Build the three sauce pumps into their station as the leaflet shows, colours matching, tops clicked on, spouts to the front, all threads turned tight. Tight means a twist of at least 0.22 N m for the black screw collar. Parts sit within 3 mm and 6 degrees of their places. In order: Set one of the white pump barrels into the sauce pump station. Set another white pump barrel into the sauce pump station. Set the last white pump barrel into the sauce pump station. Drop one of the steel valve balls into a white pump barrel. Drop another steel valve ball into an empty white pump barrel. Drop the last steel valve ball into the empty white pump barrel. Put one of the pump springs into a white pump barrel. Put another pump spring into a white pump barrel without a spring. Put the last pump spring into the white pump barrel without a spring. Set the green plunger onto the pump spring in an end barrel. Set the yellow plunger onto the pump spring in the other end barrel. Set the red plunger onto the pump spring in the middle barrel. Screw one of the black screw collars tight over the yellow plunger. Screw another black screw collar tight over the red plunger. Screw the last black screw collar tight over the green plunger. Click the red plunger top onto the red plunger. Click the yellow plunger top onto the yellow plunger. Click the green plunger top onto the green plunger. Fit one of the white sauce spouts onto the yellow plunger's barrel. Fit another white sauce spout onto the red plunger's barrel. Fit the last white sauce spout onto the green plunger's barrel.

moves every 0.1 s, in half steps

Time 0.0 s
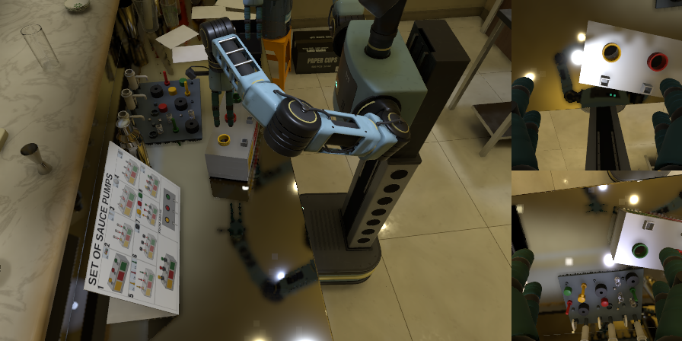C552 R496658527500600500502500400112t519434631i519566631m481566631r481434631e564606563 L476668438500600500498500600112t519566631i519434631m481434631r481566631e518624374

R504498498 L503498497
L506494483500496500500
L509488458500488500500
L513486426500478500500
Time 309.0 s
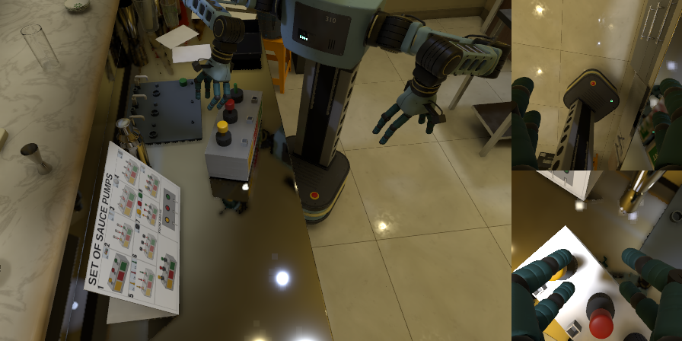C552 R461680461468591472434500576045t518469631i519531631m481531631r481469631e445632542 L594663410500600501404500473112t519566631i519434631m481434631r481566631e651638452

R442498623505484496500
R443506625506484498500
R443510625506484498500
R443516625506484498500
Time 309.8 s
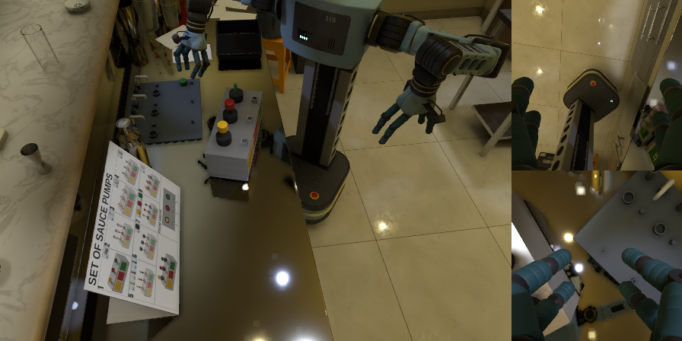C552 R441685503478593469420501561045t518469631i519531631m481531631r481469631e444650591 L594663410500600501404500473112t519566631i519434631m481434631r481566631e651638452

R447538619506484498500e564566610
R446542617506486498500e571566596
R448548616506486498500
R449554613506486498500
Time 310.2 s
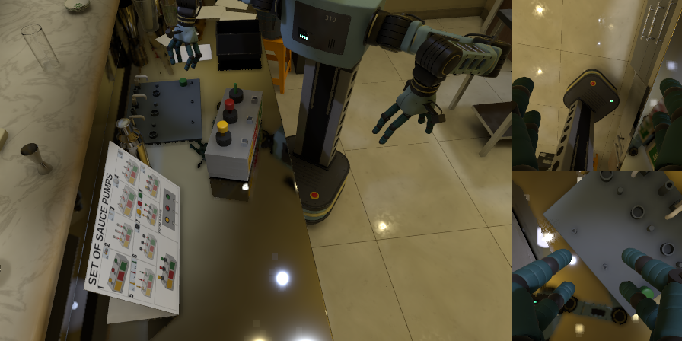C552 R431693523482594470415501553045t518469631i519531631m481531631r481469631e456661610 L594663410500600501404500473112t519566631i519434631m481434631r481566631e651637452

R451560613506486498500
R453566608506486498500e573534552
R455576602506486500500e567528542
R458586593504488500500e558522532
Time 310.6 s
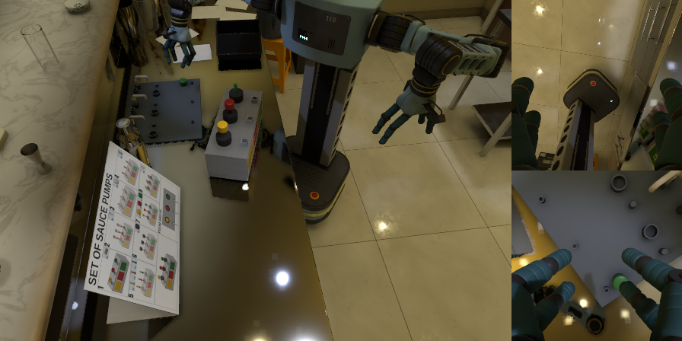C552 R423705541486595471411501545045t518469631i519531631m481531631r481469631e469668620 L594663410500600501404500473112t519566631i519434631m481434631r481566631e650638452

R462596582504490500500e549514525
R471604566503492501500e537510517
R481608549503494501500e523508510
R490596530e512508504
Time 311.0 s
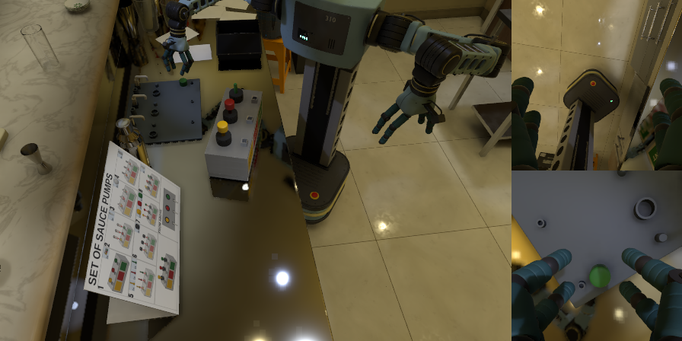C552 R418724552488595471409500541045t518469631i519531631m481531631r481469631e477670624 L594663410500600500404500473112t519566631i519434631m481434631r481566631e650638452

R496576517e504506500
R500544506
R503520503500500500500
R503504501
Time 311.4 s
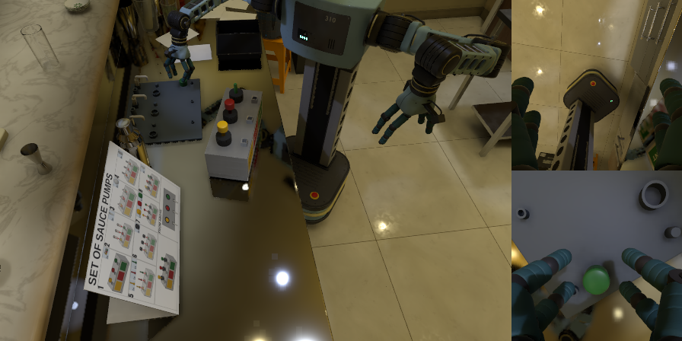C552 R417732553488595472409500540045t518469631i519531631m481531631r481469631e477671624 L594663410500600500404500473112t519566631i519434631m481434631r481566631e650638452

hold
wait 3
R502498499
hold
hold
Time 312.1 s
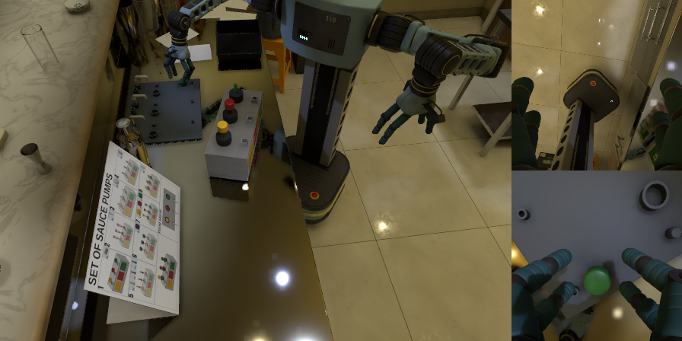C552 R418731553488595472409500540045t518469631i519531631m481531631r481469631e477671624 L594663410500600500404500473112t519566631i519434631m481434631r481566631e650638452

hold
R503518503
R503538503
R503546503e499506498
R503538501e498508496
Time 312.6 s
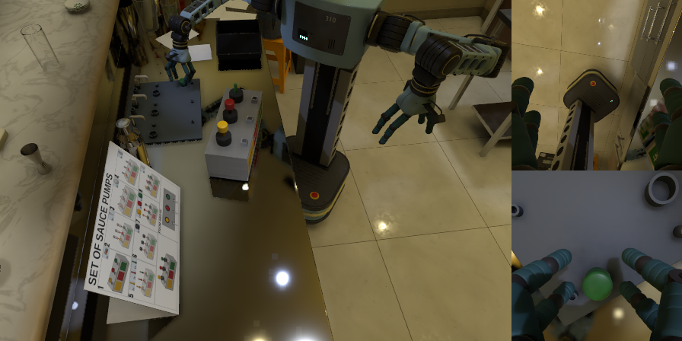C552 R418737553488595472409500540045t518469631i519531631m481531631r481469631e477671623 L594663410500600500404500473112t519566631i519434631m481434631r481566631e650638452

R503522501
hold
hold
hold
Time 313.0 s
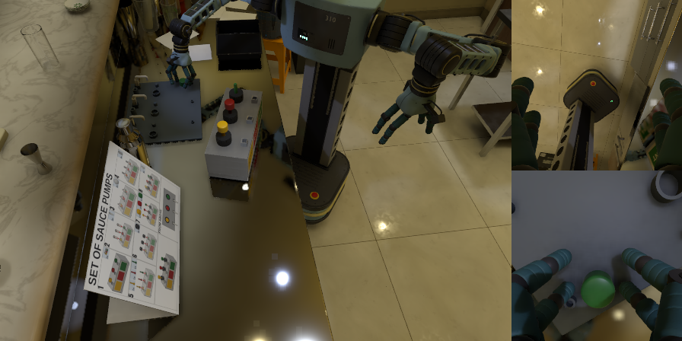C552 R418739553488595472409500540045t518469631i519531631m481531631r481469631e477672623 L594663410500600500404500473112t519566631i519434631m481434631r481566631e650638452

Rt500506500i500494500m500494500r500506500
Rt500503500i500496500m500496500r500504500
Rt500512497i500482496m500482496r500518496
Rt500505500i500495500m500495500r500505500
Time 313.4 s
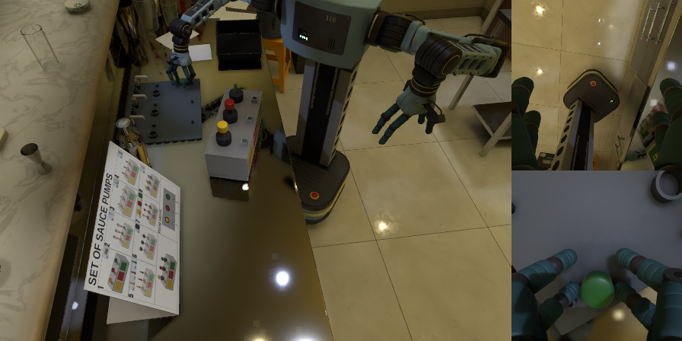C552 R418739553488595472409500540028t518477630i519521630m481523630r481477630e477672623 L594663410500600500404500473112t519566631i519434631m481434631r481566631e650638452

Rt500504500i500496500m500496500r500504500
Rt500502502i500500502m500502501r500498501
Rt500508498i500487496m500486496r500514496
Rt500518492i500472487m500470487r500530487
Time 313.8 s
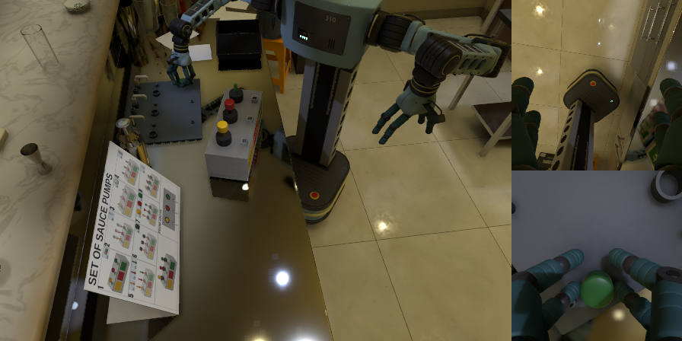C552 R418739553488595472409500540016t518483630i519515629m481523631r481478631e477672623 L594663410500600500404500473112t519566631i519434631m481434631r481566631e650638452

Rt500522488i500465479m500461479r500538479
Rt500512493i500480488m500468484r500532484
R501496502t500489506i500517508m500497501r500503501
R501474502t500489506i500518508m500496501r500503501
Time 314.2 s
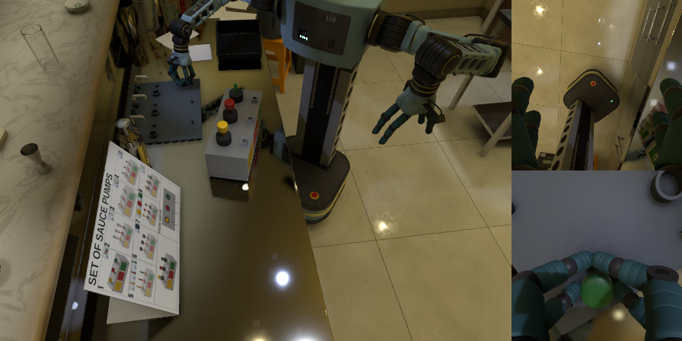C552 R418739553488595472409500540002t518488628i519506626m481523631r481477631e477672623 L594663410500600500404500473112t519566631i519434631m481434631r481566631e650638452

R502448499m500495501r500504501
R510416494500494500500m500493500r500506500e507494506
R520396485500486500500r500507499e504494505
R533388474500476500500m500492498r500508498e496494500
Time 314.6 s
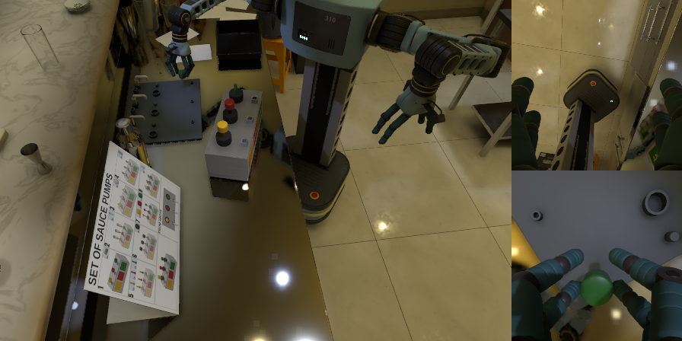C552 R420724551489595471407500536022t518481631i519519631m481523633r481477633e478671624 L594663410500600500404500473112t519566631i519434631m481434631r481566631e650638452

R544390460500466500500m500491498r500509498e482490492
R557398449500454500500m500491497e475488491
R567406441500446500500m500490497r500510497e463488483
R575418435499440498500m500490496e453486476
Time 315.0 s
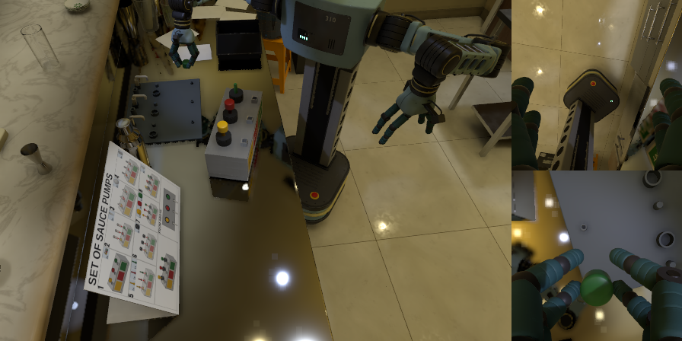C552 R430707542496595469400499510023t518481631i519519631m481522632r481477633e474669623 L594663410500600500404500473112t519566631i519434631m481434631r481566631e650638452

R580426431501438497500m500489496r500511496e444484469
R584434429499434498500r500512496e439480462
R587442428499432498500m500488496e434474455
R587448428499432498500m500487496r500513496e431470448
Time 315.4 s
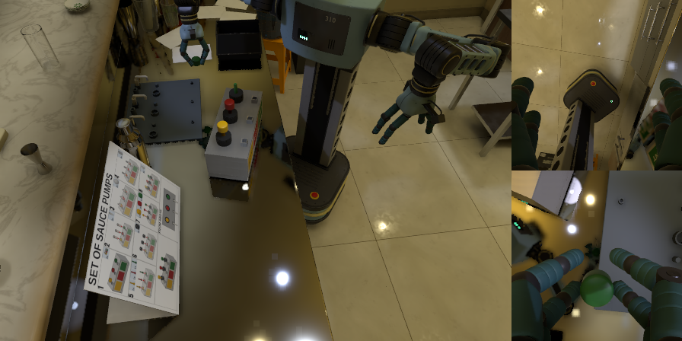C552 R444696530508595471404499471023t518481631i519519631m481522632r481477632e464666617 L594663410500600500404500473112t519566631i519434631m481434631r481566631e650638452

R587454428499432498500r500514496e430464438
R587460428499432498500m500486495r500514495
R586464431499430498500r500515495
R586468431499430498500m500485495
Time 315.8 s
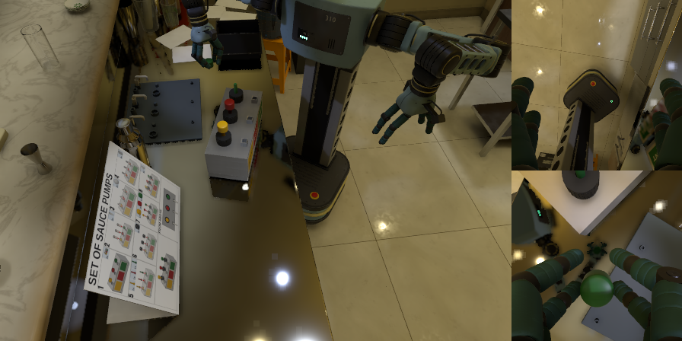C552 R459689517519595477424500435023t518481631i519519631m481522632r481478632e452658605 L594663410500600500404500473112t519566631i519434631m481434631r481566631e651638452

R586472431499430498500m500484495r500516495
R586478431499432498500r500516494
R584482431499432498500m500483494r500517494
R585488433497432499500m500482494
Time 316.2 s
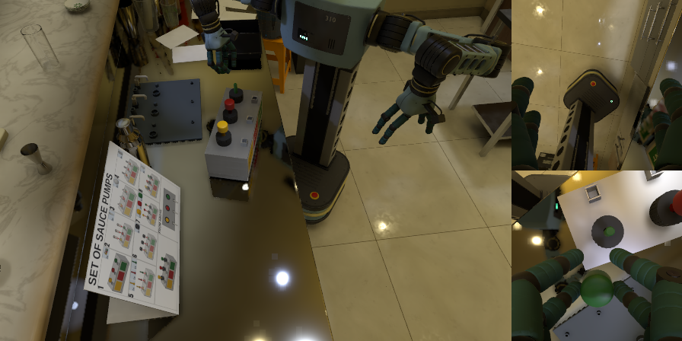C552 R474685505527596488457501410023t518481631i519519631m481522632r481478632e442647588 L594663410500600500404500473112t519566631i519434631m481434631r481566631e651638452

R580496437497436497500r500518494
R560512452497450497500m500481494e489466414
R537526470499468498500r500519493
R518524486m500480493
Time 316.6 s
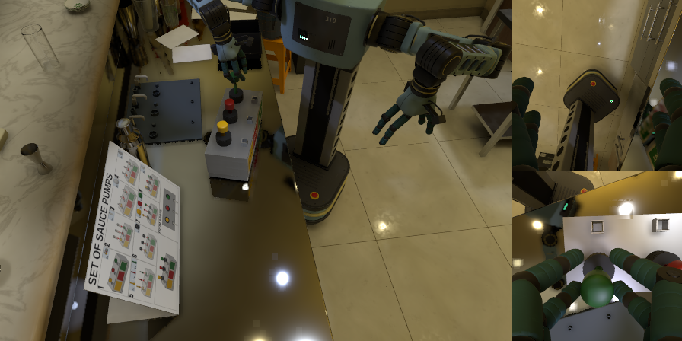C552 R484687497530595496483501401023t518481631i519519631m481522632r481478632e440641572 L594663410500600500404500473112t519566631i519434631m481434631r481566631e651638452

Rm500479493r500520493
hold
Rm500478493r500521493
Rm500478492r500521492
Rm500477492r500522492
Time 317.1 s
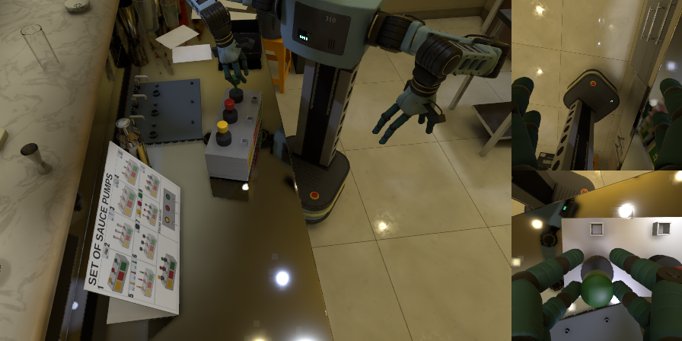C552 R485688497530595496484500401023t518481631i519519631m481522632r481478632e439641570 L594663410500600500404500473112t519566631i519434631m481434631r481566631e651638452

R497500503
R496502506m500476491
R498506505r500523491
R500508504m500475491r500524491
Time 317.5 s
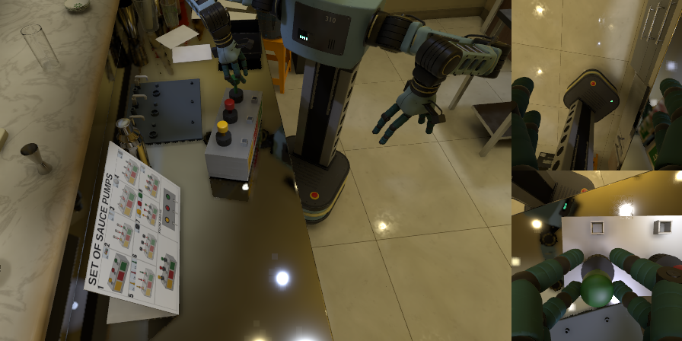C552 R484689497530595495484500401023t518481631i519519631m481522632r481478632e439641571 L594663410500600500404500473112t519566631i519434631m481434631r481566631e651638452

R501514502
R501518502m500474490r500525490
R501520502
R499520503r500526490
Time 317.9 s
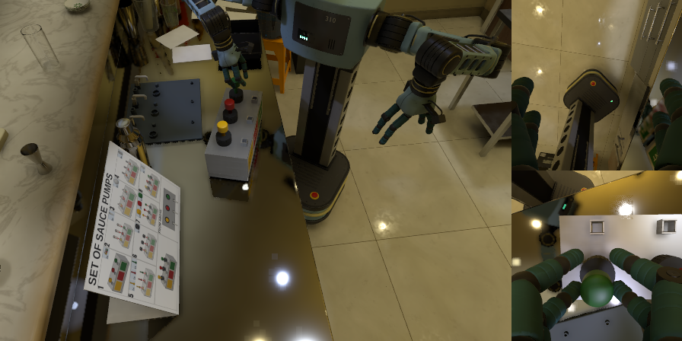C552 R484692497530595495484500401023t518481631i519519631m481522632r481478632e439642571 L594663410500600501404500473112t519566631i519434631m481434631r481566631e651638452

R499520503m500473489
R501516502
R502512504m500472488r500527489
R501514502
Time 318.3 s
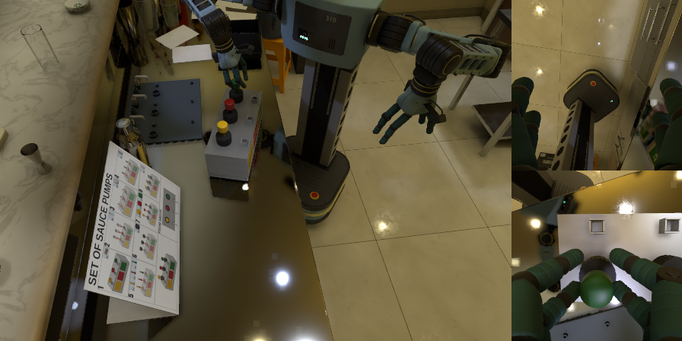C552 R484694497530595495484500401023t518481631i519519631m481521632r481478632e439643571 L595663410500600500404500473112t519566631i519434631m481434631r481566631e651638452

R499512503499500498500m500472488r500528489
Rm500472488
Rm500471488r500529488
hold
Rr500530488
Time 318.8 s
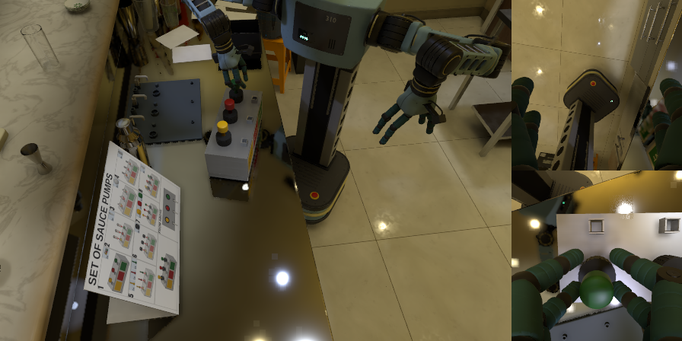C552 R484694497530595495484500401023t518481631i519519631m481521631r481478632e439643571 L594663410500600501404500473112t519566631i519434631m481434631r481566631e651638452

R502506504m500470487r500530487
R500496504r500531487
R500484504
R499478503
R501474502m500469486r500532486
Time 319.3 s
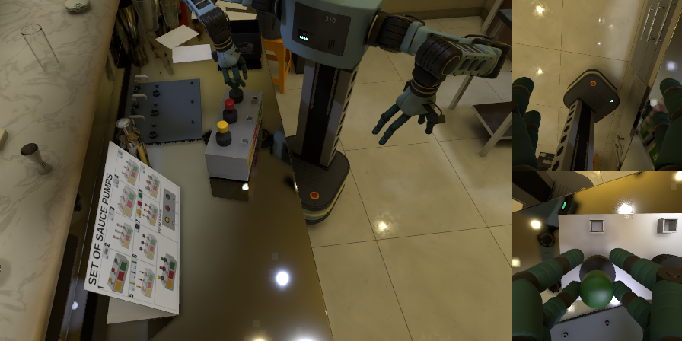C552 R484692497531595495484500401023t518481631i519519631m481521632r481478632e439643571 L594663410500600501404500473112t519566631i519434631m481434631r481566631e651638452

R503480501
R501486502m500468486r500533485
R501492502
Rm500467485
Rr500534484
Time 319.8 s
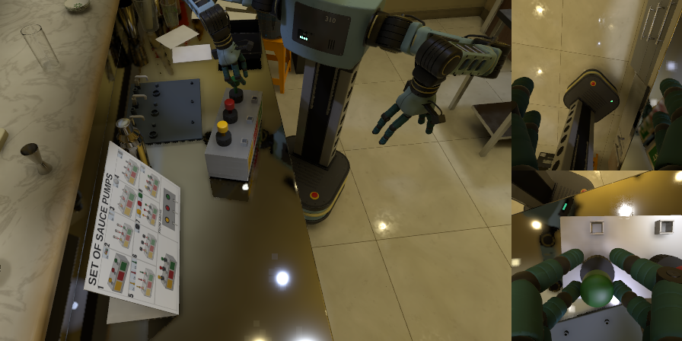C552 R484690497531595495484500401023t518481631i519519631m481522632r481478632e439642571 L594663410500600501404500473112t519566631i519434631m481434631r481566631e651638452

Rm500466484
Rr500535483
R501496502m500466483
R501506502m500465483r500535482
R502516504m500465482
R500520504r500536482
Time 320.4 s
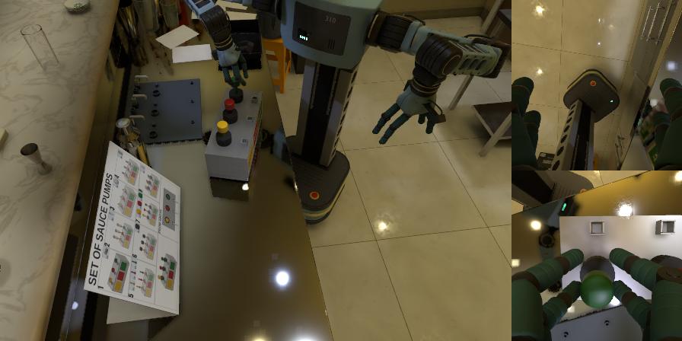C552 R484692497531595495484500401023t518481631i519519631m481522632r481479632e439643571 L594663410500600500404500473112t519566631i519434631m481434631r481566631e651638452

R499518503r500536481
Rm500464481
R501504502
hold
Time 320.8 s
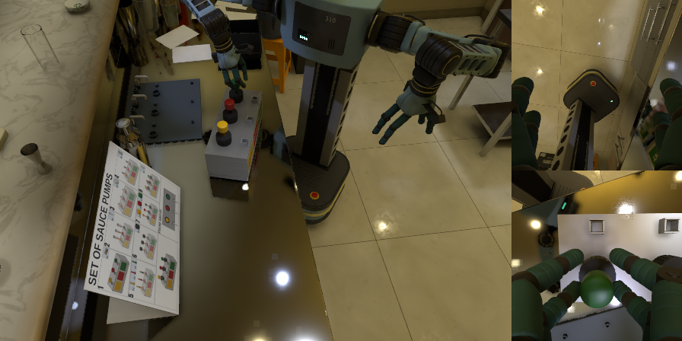C552 R484694497531595495484500401023t518481631i519519631m481521632r481479632e439643571 L594663410500600501404500473112t519566631i519434631m481434631r481566631e651638452

Rm500463480r500537480
hold
Rt500494499i500506500m500468482r500532482
Rt500488500i500512500m500475486r500526486
Ri500511500m500477487r500524487
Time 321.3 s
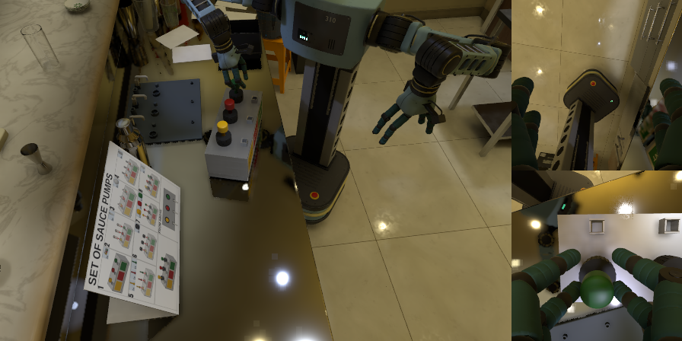C552 R484694497531595495484500401032t518475631i519524631m481522631r481479631e439643571 L594663410500600501404500473112t519566631i519434631m481434631r481566631e651638452

Rm500478488r500522488
Rm500479490r500520490
Rm500481491r500518491
Rm500482492r500517492
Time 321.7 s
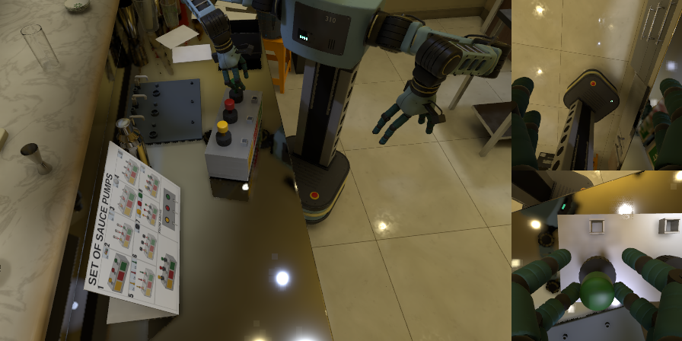C552 R484694497531595495484500401046t518469631i519531631m481522629r481478629e439643571 L594663410500600501404500473112t519566631i519434631m481434631r481566631e651638452

Rm500484493r500515493
Rm500486495r500514495
Rm500487496r500512496
Rm500489497r500511497
Rm500490498r500510498
Rm500492498r500508498
Rm500493499r500507499
Rm500495499r500505499
Rm500496500r500503500
Rm500498500r500502500
Rm500499500r500501500
Rm500501500r500499500
Rm500502501r500498501
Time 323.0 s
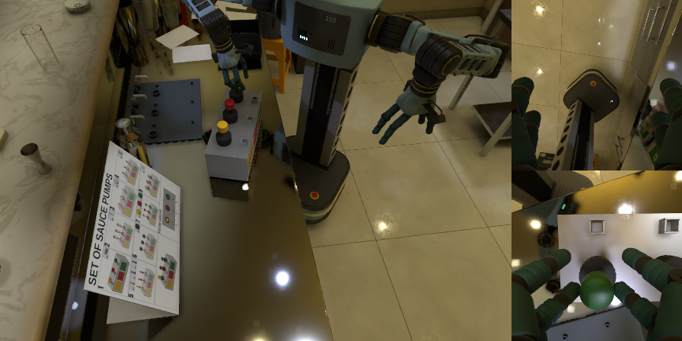C552 R484694497531595495484500401046t518469631i519531631m481524630r481476630e439643571 L594663410500600500404500473112t519566631i519434631m481434631r481566631e651638452

Rm500503501r500497501
Rm500504501r500496501
Rm500505501r500495501
Rm500505500r500495500
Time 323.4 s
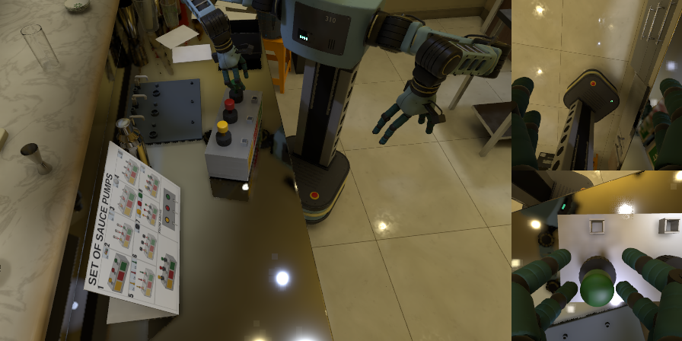C552 R484694497531595495484500401046t518469631i519531631m481528631r481472631e439643571 L594663410500600500404500473112t519566631i519434631m481434631r481566631e651638452

hold
Rm500502500r500498500
R501492502
R501476502
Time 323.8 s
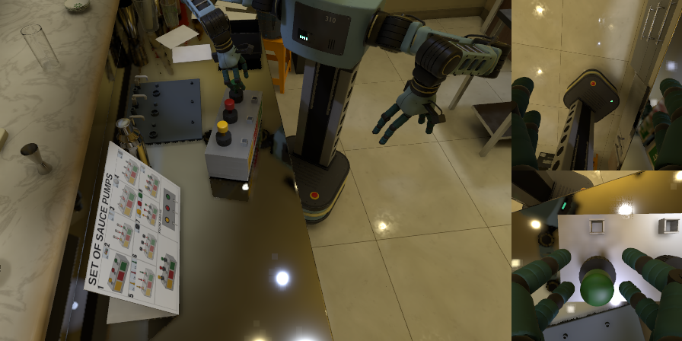C552 R484693497531595495484500401046t518469631i519531631m481531631r481469631e439643571 L594663410500600500404500473112t519566631i519434631m481434631r481566631e651638452

R501462502
R502458504
R501464502e503482497
R499476503
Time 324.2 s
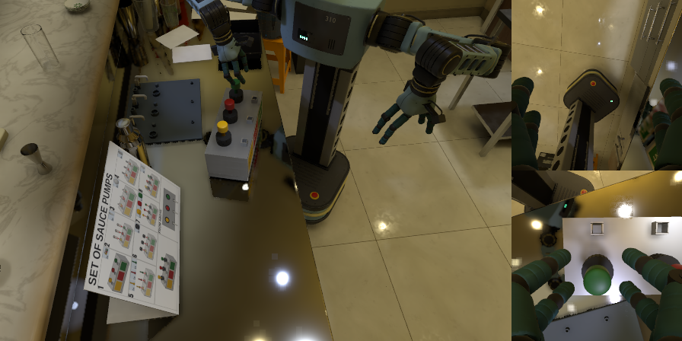C552 R484687497531595495484500401046t518469631i519531631m481531631r481469631e439641571 L594663410500600500404500473112t519566631i519434631m481434631r481566631e651638452

hold
hold
R501500502
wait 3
R502500504
hold
hold
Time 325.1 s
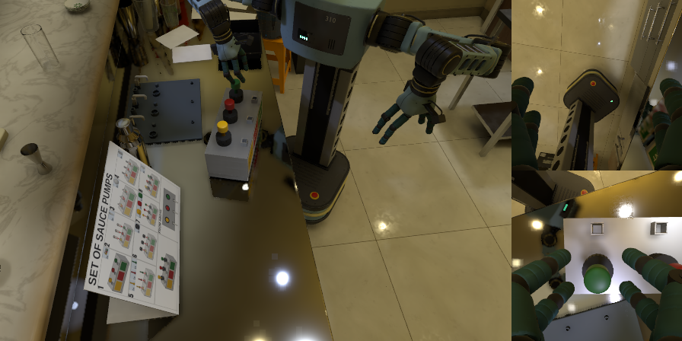C552 R484686497531595495484500401046t518469631i519531631m481531631r481469631e440640571 L594663410500600500404500473112t519566631i519434631m481434631r481566631e651638452

hold
R476494499499518498500t500505500i500490500m500495500r500510500
R450490494499538498500
R419490492498562496500t500506500i500495500m500495500r500505500
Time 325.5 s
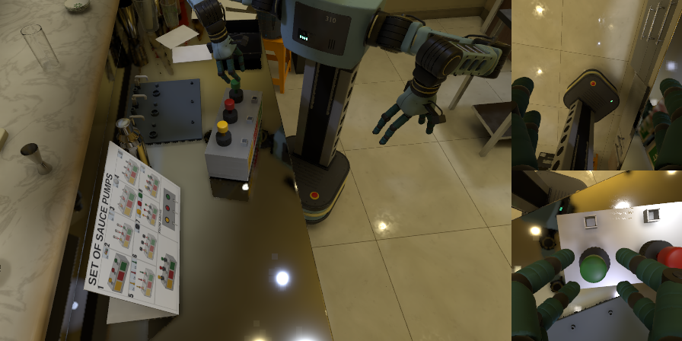C552 R479685496531595491471500404035t518473631i519524631m481527631r481476631e440641574 L594663410500600501404500473112t519566631i519434631m481434631r481566631e651638452

R399494489498578494500t500506500i500496500m500495500r500504500
R383500489496590495500t500506500m500495500
R379506489496594495500t500503499i500496499m500496499r500504499
R378510491494594496500t500510497i500484496m500485496r500515496
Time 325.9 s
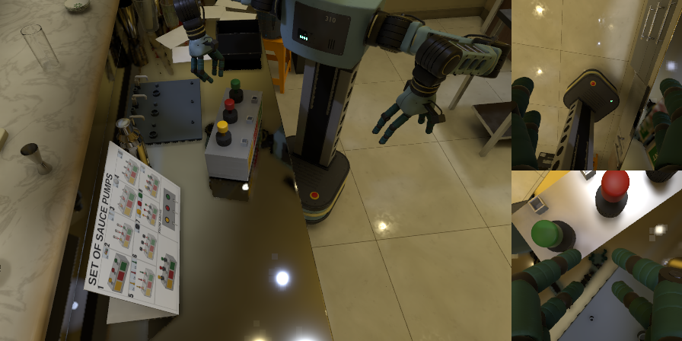C552 R459685493525593474426501433026t518479631i519521631m481522631r481479631e441646583 L594663410500600500404500473112t519566631i519434631m481434631r481566631e651638452

R378512491494594496500t500501500i500499500m500498500r500501500
R376514492493594499500r500498501
R377514494494594500500i500507502
R377518494492594501500r500496501
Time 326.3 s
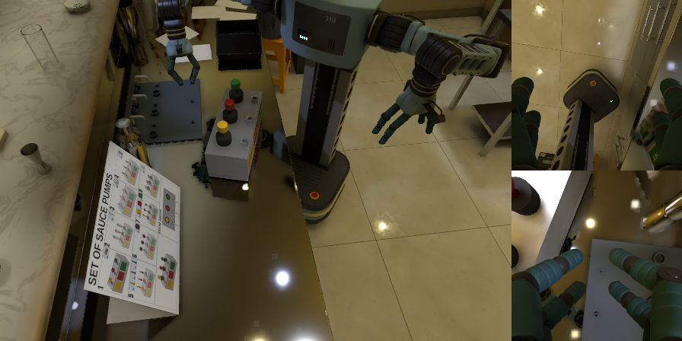C552 R436688491508592461401501483024t518480631i519520631m481520631r481480631e442649588 L594663410500600500404500473112t519566631i519434631m481434631r481566631e651638452

R377520496493596503500
R378524498493596503500i500501500
R379526499493596505500
R379530499492594507500e492490475 Le497498499
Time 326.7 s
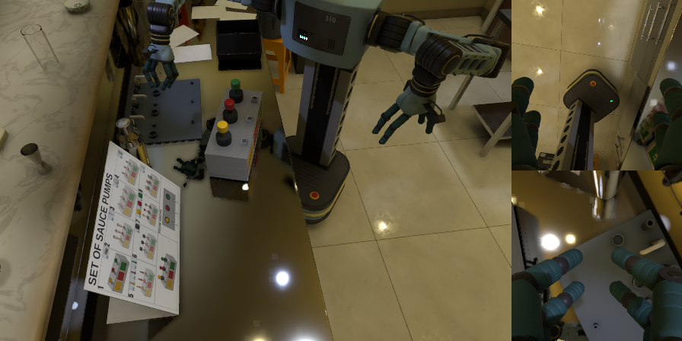C552 R414692491484590460408501539025t518479631i519521631m481521631r481479631e442650587 L594663410500600500404500473112t519566631i519434631m481434631r481566631e651638452

R379534499492594507500
R382540500495594509500
R383548500495594509500
R388558500496592510500
